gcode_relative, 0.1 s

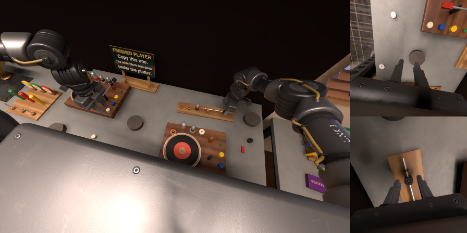R 620 -192 55, 0 1 -100, -100 -6 0, 41. L 346 429 252, 0 0 -100, 99 -11 0, 26. Base. Camera 114 16 753, 47 12 -87, 25 -97 0

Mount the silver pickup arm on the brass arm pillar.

T1 G91 G1 X0.3 Y-0.1 Z-2.2
